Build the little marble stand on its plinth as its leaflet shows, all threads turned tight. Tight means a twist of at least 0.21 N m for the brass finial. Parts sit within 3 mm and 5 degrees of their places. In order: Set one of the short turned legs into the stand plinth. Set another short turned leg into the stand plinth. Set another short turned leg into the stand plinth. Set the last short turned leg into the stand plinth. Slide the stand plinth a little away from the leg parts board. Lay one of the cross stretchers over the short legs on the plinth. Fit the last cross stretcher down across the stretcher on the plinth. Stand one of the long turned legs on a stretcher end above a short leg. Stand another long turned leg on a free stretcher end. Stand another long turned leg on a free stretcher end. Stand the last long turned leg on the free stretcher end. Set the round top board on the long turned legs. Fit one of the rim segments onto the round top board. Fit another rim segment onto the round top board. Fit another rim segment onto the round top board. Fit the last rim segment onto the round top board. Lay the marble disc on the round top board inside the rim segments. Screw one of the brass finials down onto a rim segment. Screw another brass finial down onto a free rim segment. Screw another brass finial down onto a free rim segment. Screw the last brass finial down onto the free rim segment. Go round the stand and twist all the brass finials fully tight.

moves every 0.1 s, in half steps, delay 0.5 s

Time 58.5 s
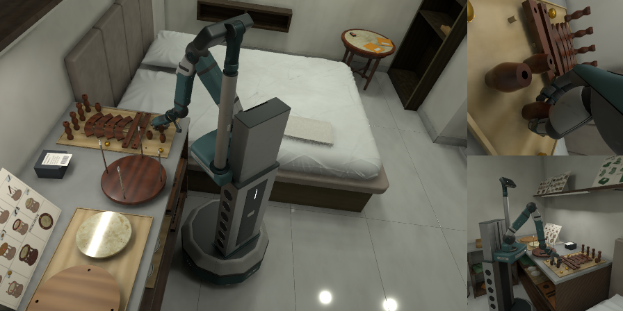C545 R432805601497588547400500493028t515524624i524567626m506567625e482672571

R469428419500478500500
R466432414500476500500
R466432412498476500500
R466432410498476500500
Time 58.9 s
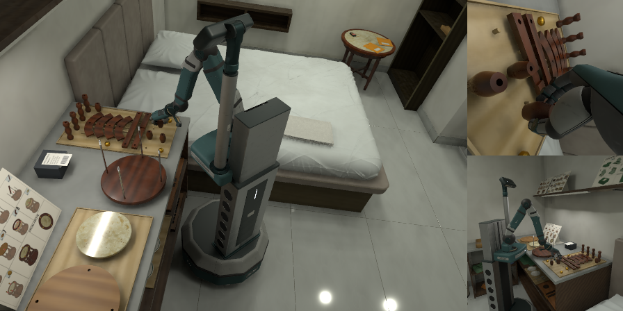C545 R431792597495588547401500489028t515524624i524567626m506567625e496662562

R465434408498476500500
R465434408498476500500
R465434408498476500500
R465432408500476500500
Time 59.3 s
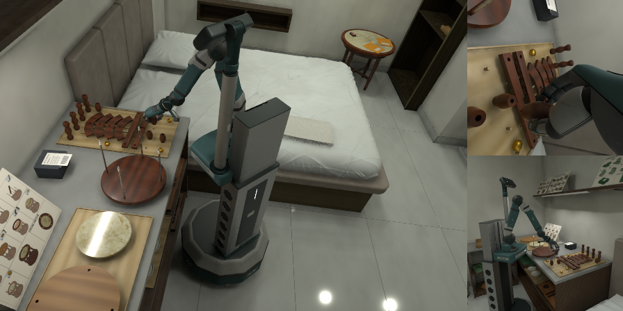C545 R425777581488588546404500474028t515524624i524567626m506567625e509656552

R463432408500476500500
R463432408498478500500
R465434406498480500500
R465434408498480500500
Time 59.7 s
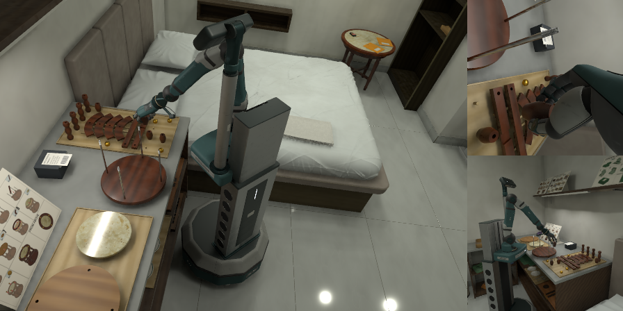C545 R418763563480588543409500458028t515524624i524567626m506567625e518654548

R465432408498480500500
R465432408500480500500
R468434410500482500500
R471444421498484500500
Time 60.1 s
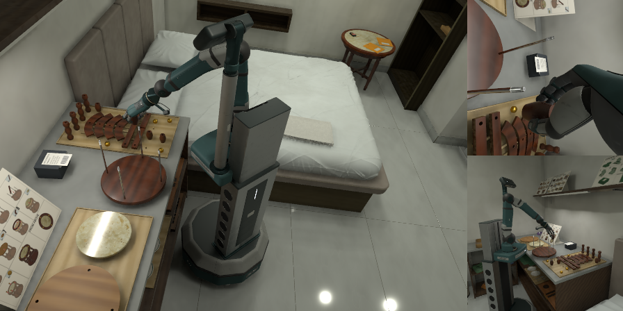C545 R410749546474588539417500444028t515524624i524567626m506567625e521654547

R477454435498488500500
R483466452498492500500t502513497
R492480469500494500500
R496492484
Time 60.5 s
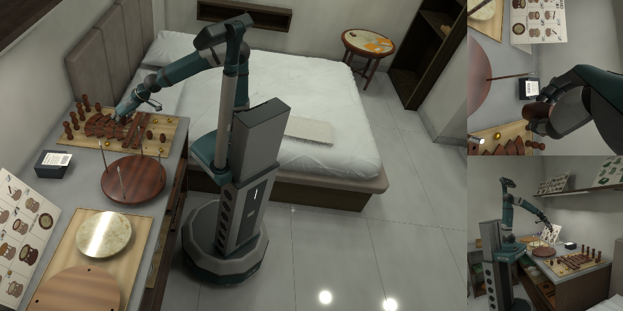C545 R403734527469588535426501433028t515524624i524567626m506567625e519654545

R499496494
R500498498498500502500
R502500500
hold
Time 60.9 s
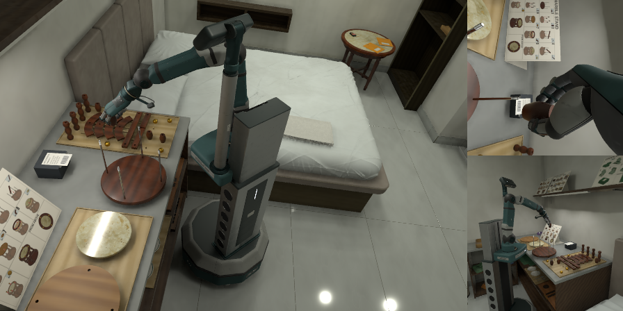C545 R399726516466588532431500427028t515524624i524567626m506567625e516655544

R498500500
R492506499
R484514498
R469526494
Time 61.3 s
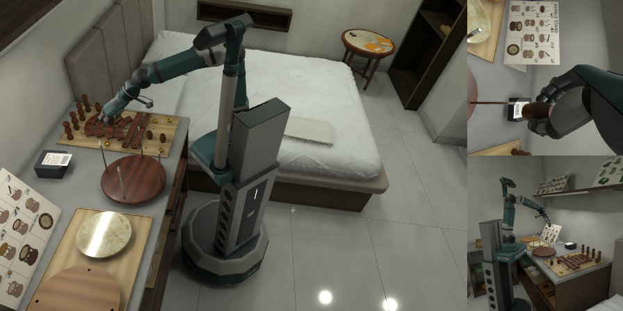C545 R398725514465588532432500427028t516524624i524567626m506567625e516655544

R456538490
R446548489500500500500
R446554489
R460552491
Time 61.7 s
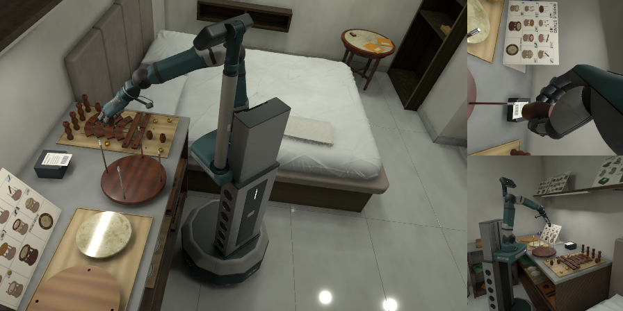C545 R398726514465588532432500427028t516524624i524567626m506567625e515655543

R477548495
R492538497
R498526498
R500514500
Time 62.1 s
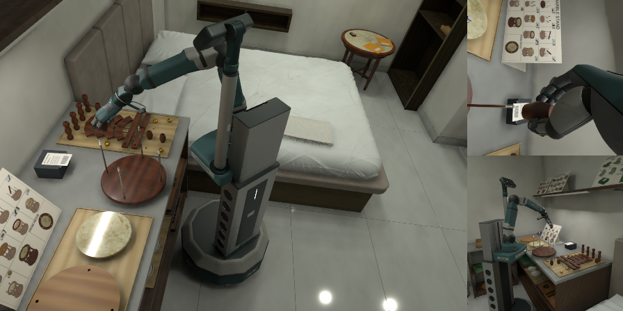C545 R388734512466588532432500427028t516524624i524567626m506567625e502658540

hold
hold
hold
R502500500
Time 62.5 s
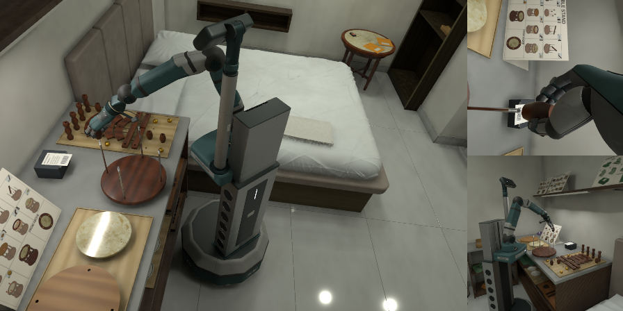C545 R383744511466588532432500427028t516524624i524567626m506567625e497660539

R502502500
R502502500
R502502500
R502504500
R500506500
R500508500
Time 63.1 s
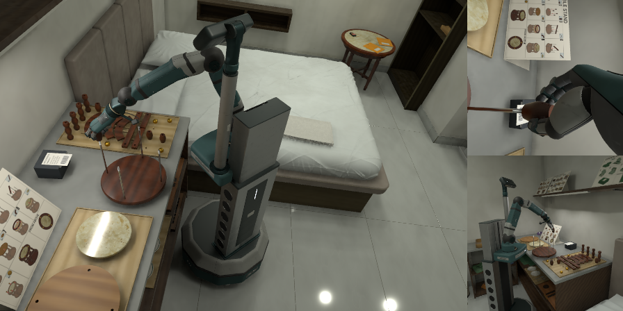C545 R384745511465588532432500427028t516524624i524567626m506567625e497660539

R500508500
R500508500
R500508500
R500510500
